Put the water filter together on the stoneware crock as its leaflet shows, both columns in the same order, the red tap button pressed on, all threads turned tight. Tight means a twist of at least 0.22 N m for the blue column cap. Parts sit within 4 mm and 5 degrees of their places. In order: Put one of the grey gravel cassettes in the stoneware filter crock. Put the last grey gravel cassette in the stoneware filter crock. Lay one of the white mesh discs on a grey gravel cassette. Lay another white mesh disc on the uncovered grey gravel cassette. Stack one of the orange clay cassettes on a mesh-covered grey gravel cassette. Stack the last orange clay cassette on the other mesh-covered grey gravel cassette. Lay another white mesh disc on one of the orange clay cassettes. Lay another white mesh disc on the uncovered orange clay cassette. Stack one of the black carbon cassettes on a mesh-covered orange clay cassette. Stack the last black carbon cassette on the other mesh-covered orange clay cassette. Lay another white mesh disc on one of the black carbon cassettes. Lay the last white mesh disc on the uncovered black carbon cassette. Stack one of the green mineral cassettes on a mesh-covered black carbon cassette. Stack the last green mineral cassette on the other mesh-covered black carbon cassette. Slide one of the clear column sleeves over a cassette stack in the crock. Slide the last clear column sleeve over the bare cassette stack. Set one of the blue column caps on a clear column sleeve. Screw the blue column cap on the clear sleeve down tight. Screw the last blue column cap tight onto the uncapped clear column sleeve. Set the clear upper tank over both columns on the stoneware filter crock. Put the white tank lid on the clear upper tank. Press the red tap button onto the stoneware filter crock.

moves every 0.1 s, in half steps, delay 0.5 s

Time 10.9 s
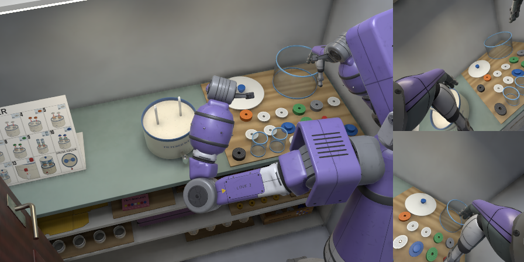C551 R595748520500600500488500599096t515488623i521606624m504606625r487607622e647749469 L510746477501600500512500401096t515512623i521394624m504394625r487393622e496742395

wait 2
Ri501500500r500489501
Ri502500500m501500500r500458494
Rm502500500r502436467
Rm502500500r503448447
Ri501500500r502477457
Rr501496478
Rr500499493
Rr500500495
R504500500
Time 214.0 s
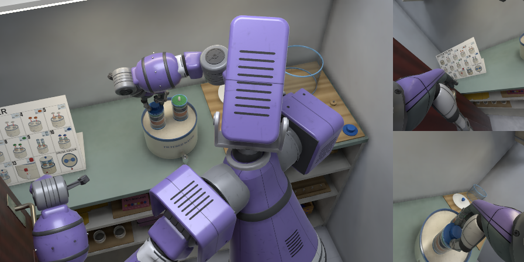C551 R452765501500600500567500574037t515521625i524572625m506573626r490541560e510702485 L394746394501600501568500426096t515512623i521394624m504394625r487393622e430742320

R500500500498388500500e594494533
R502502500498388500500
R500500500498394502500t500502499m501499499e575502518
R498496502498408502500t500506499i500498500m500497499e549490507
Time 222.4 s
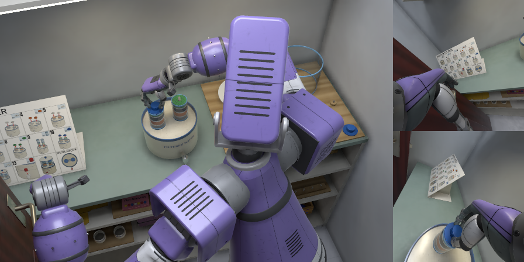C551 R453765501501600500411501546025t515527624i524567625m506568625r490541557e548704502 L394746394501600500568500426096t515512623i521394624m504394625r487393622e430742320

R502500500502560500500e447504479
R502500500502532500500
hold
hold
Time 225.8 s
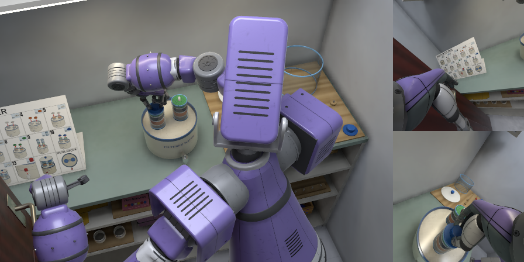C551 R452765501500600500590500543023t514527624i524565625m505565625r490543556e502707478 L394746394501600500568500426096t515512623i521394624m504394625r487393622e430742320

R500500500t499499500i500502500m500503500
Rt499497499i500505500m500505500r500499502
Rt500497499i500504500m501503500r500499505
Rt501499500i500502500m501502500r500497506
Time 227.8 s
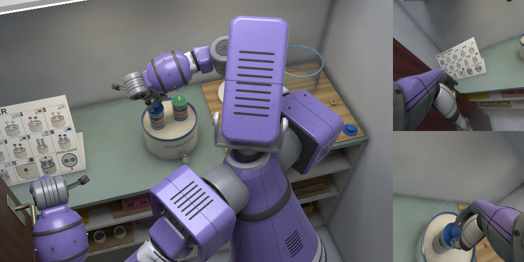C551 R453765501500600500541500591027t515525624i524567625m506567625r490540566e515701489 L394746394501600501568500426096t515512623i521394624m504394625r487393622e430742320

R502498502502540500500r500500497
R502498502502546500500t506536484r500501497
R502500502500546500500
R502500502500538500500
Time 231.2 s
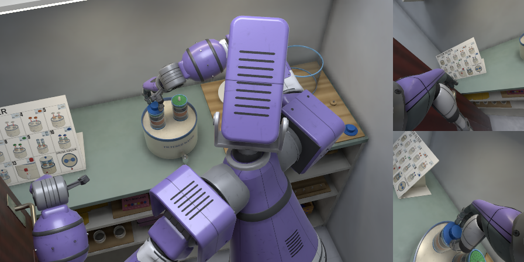C551 R453764501501600500419501558038t515520624i524573625m507573625r490540566e544696500 L394746394500600501568500426096t515512623i521394624m504394625r487393622e430742320

R496502503500432500500e492566503
R498504502500434500500e482576501
R502508502500438500500
R500504500500456500500t500505500i500496500m500496500
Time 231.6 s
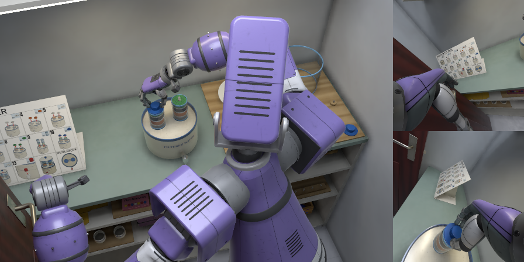C551 R453764501500600500400500505033t515524624i524571625m507571625r490540566e549697501 L394746394501600501568500426096t515512623i521394624m504394625r487393622e430742320

R500500500500480500500
R500500500t500505500i500496500m500495500
Rt500499500i500496500m499500500
Rt500504499i500499500m500498499
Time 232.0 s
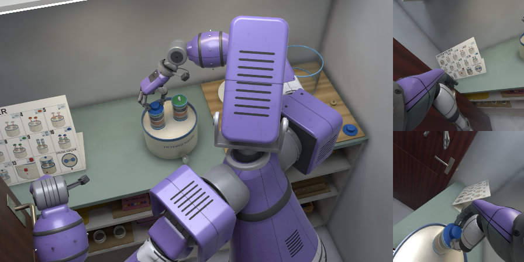C551 R453765501500600500409500458034t515522624i524571625m507571625r490540566e546710501 L394746394501600500568500426096t515512623i521394624m504394625r487393622e430742320

Rt501509498i499498500m500496499r500501498
Rt501513497i499497499m500495498r500500497
R500500500r500500497
R500500500500516500500i500494498m500494498r500500497
R500500500500538500500r500500497
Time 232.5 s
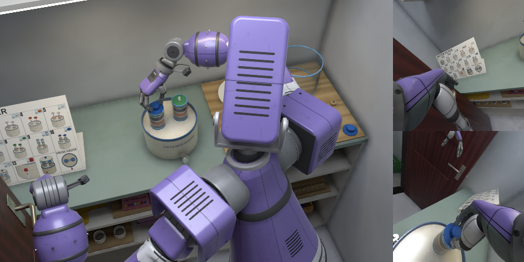C551 R453765501500600500413500450027t515525624i524567625m506568625r490540566e544711501 L394746394501600500568500426096t515512623i521394624m504394625r487393622e430742320

R500500500500558500500r500500497
R500500502500570500500i499496499r500500497
R500500502500576500500
R500502500500578500500t505511497m499493498r500501497
R500502498500582500500t507511498i498495499
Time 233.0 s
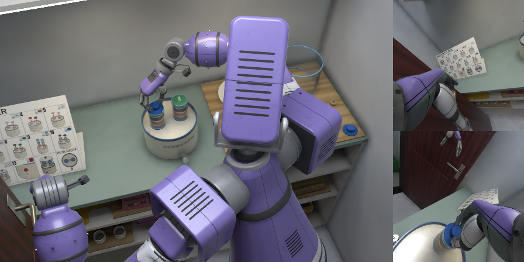C551 R453765501500600500409500458026t514527624i524567625m507568625r490541562e547710502 L394746394501600500568500426096t515512623i521394624m504394625r487393622e430742320

R500500498500586500500
R498498498500596500500t509510498i498493498r500501499
R498498500500606500500
R498498498502612500500e416498480
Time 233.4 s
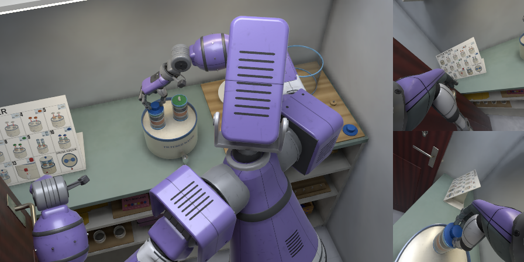C551 R453765501500600500400500508025t511528624i524567625m507568625r490541558e550704502 L394746394501600501568500426096t515512623i521394624m504394625r487393622e430742320

R495498495502610500500t510511498m500498500r500501499
R495496497502592500500
R495498497500566498500
R498500498500538498500e463500483
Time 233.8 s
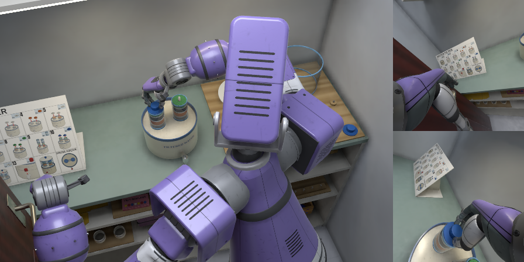C551 R453765501500600499427500569024t511528624i524568625m506566625r490542556e542704501 L394746394501600500568500426096t515512623i521394624m504394625r487393622e430742320

hold
hold
hold
Rt506522493i499490498m500491496r500500502
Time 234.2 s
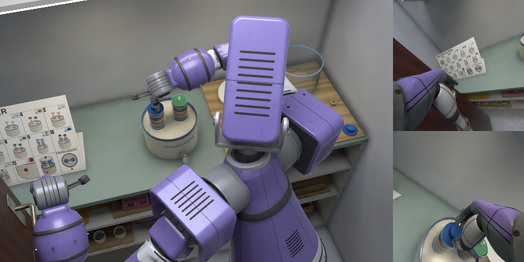C551 R453765501499600500490500599025t512526624i523567625m506565625r490543555e527705496 L394746394501600500568500426096t515512623i521394624m504394625r487393622e430742320

Rt507534486i498484495m499485493
R500500500500510500500t508539483i497481494m499483492r500500501
R498500500500524500500t507539482i497480493m499483492
R498500502500538500500r500500499
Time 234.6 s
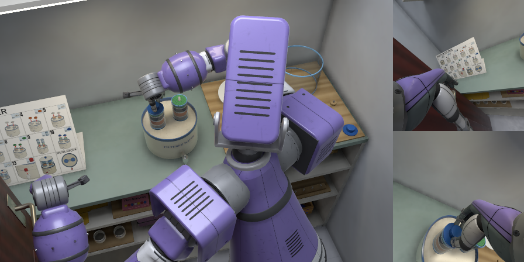C551 R453765501500600500500500600025t515526625i524567625m506566625r490543555e525705495 L394746394501600500568500426096t515512623i521394624m504394625r487393622e430742320

R500500502500546500500
R502500502500550500500t512539482e460500477
R500500502500552500500e458488474
R500500502500548498500
R500500502500544498500e466492476
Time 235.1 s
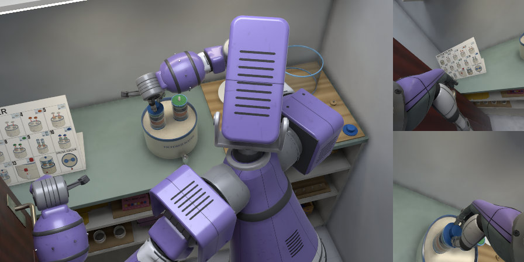C551 R452765501500600500512500599023t513528624i524566625m505566625r490543557e521706493 L394746394501600500568500426096t515512623i521394624m504394625r487393622e430742320

R500500502500532500500t516538483m500484493
hold
R498500502500506500500
Rt518537484m501487495
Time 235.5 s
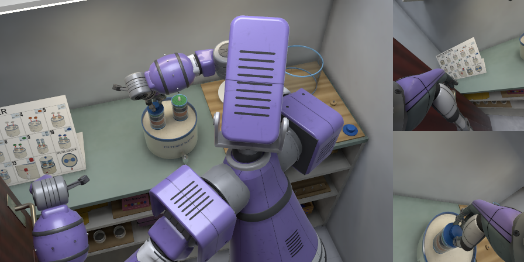C551 R452765501500600500546500589022t510529624i525565625m505565624r490543556e513705488 L394746394501600500568500426096t515512623i521394624m504394625r487393622e430742320

Rt519536484
Rt511519494i497490497m500493497
R499500504t499500500i500499500m499499500
Rt499499500i500501500m499500500e500492498
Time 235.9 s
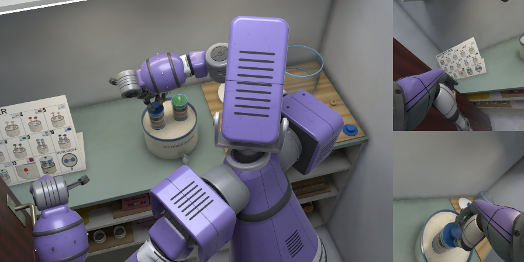C551 R453765501500600500561500579020t509529624i525565625m505563624r490543556e510705486 L394746394501600501568500426096t515512623i521394624m504394625r487393622e430742320

R498500502t500499500i500502500m499501500
Rt502499500i500503500m500502500
Rt502499500i500503500m500503500
Rt505494500i499504500m501507500r500499504
Rt507495500i499502500r500499505
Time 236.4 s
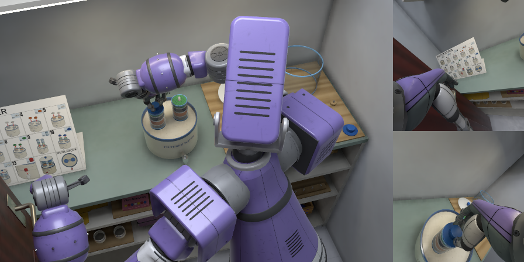C551 R453765501500600500562500578023t507527624i526566625m505564624r490543556e510704486 L394746394501600501568500426096t515512623i521394624m504394625r487393622e430742320

Rt506497500m501503500r500499505
Rt503500500i499500500r500499505
R500498500500486500500t501502500r500499505
R500496500500464500500m501500501r500499504
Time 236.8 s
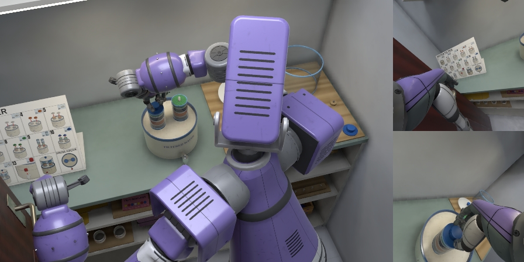C551 R453765501500600500562500578029t508524624i526569625m505567625r490543556e510704486 L394746394501600500568500426096t515512623i521394624m504394625r487393622e430742320

R500496500500448500500r500499502
R500502500500442500500
R502504500500454500500t501504500i500496500m500495500
R502504500500478500500t501510501i500490501m500490500
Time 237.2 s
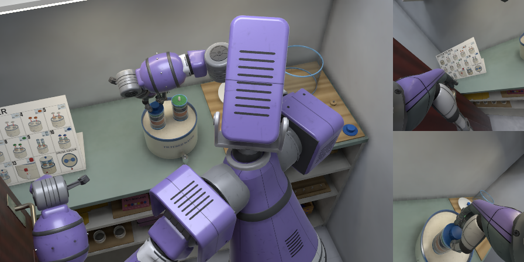C551 R453765501500600500561500579035t514521624i524571625m506571624r490541563e511703486 L394746394501600500568500426096t515512623i521394624m504394625r487393622e430742320

Rt501504500i500499500m500498499
Rt501515496i499495498m499495497r500500498
Rt503529489i498488495m499489494r500500497
Rt504536484i498483494m499485493
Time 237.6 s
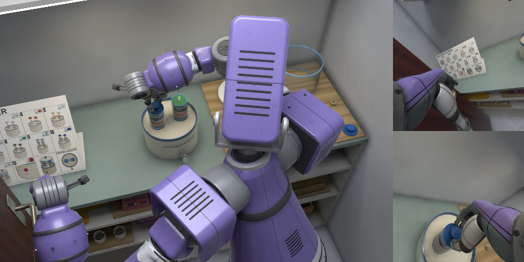C551 R453765501500600500528500596034t514522624i524571625m507572625r490540566e518701491 L394746394501600501568500426096t515512623i521394624m504394625r487393622e430742320

R500498502500508500500t504534485r500500497
R500498502500522500500t505536484i497480493m500483493r500500497e484498490
R499498504500534500500t505535485m500483494
R501498504500544500500r500500497
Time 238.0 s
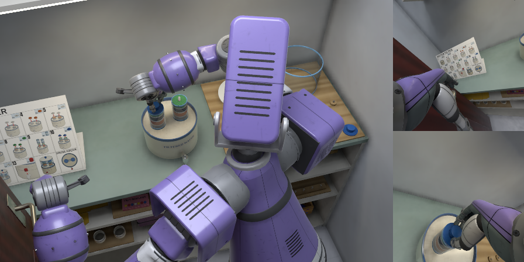C551 R453765501500600500523500597025t515527624i524568625m506566624r490540565e519701491 L394746394501600501568500426096t515512623i521394624m504394625r487393622e430742320

R500500502500546500500t508536484i497482494m499483493
R502500502502540500500
R502498502502528500500t513536484r500501498
R502498500500514500500
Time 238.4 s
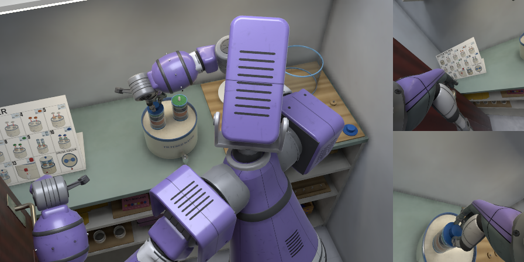C551 R453765501500600500533500594023t513528624i524566625m506566624r490540561e516702490 L394746394501600500568500426096t515512623i521394624m504394625r487393622e430742320

Rt516536484
Ri496482494r500501499
R500500502
Rt517536484r500501499
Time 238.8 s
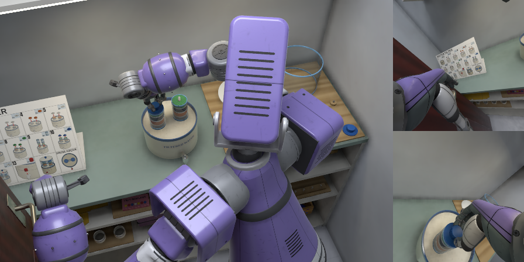C551 R452765501500600500559500581021t507529623i525565625m506565625r490540558e511704486 L394746394501600500568500426096t515512623i521394624m504394625r487393622e430742320

hold
R500498502500510500500
R500498502500524500500t518536484i496482493r500501500
R500500502500538500500e475498479
R498500502500546502500t519535484m499486494e468492472
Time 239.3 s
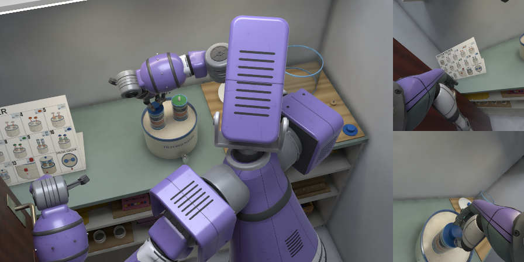C551 R453765501500600500561500579021t508529623i525565625m506565625r490542556e510704486 L394746394501600501568500426096t515512623i521394624m504394625r487393622e430742320

R495498505500548502500m499489495
R497498505500544500500
R497498507502532500500t519534484i496480492m500493497
R499498508t516532485i496479492m500499501
